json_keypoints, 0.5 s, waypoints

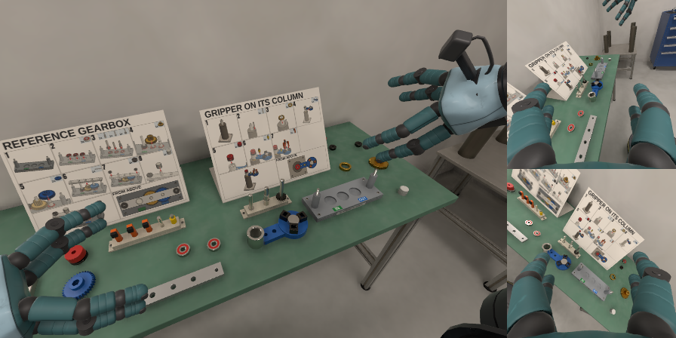R 338 -362 395, 79 9 -61, 40 -82 41, 112, tips 19 -66 131, 19 66 131, -19 66 131, -19 -66 131. L 383 83 320, 20 -93 -30, -97 -15 -19, 112, tips 19 66 131, 19 -66 131, -19 -66 131, -19 66 131. Base. Camera 161 5 588, 65 -38 -66, -52 -85 -3
{"right": {"points": [242.6, -371.9, 468.2, 310.9, -307.9, 368.3, 364.1, -415.4, 422.5], "thumb": [18.6, -65.8, 131.2], "index": [18.6, 65.7, 131.2], "middle": [-18.6, 65.7, 131.2], "ring": [-18.6, -65.7, 131.2]}, "left": {"points": [358.4, 195.1, 356.6, 318.6, 73.6, 307.8, 446.5, 93.3, 332.3], "thumb": [18.6, 66.1, 131.0], "index": [18.6, -66.2, 131.0], "middle": [-18.6, -66.2, 131.0], "ring": [-18.6, 66.2, 131.0]}, "base": [0.0, 0.0, 0.000]}

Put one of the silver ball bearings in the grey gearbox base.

{"right": {"points": [243.7, -375.2, 466.1, 311.8, -311.0, 366.3, 365.2, -418.6, 420.3]}, "left": {"points": [359.9, 192.0, 356.6, 320.1, 70.6, 307.5, 448.0, 90.2, 331.8]}, "base": [41.0, -84.3, -0.044]}
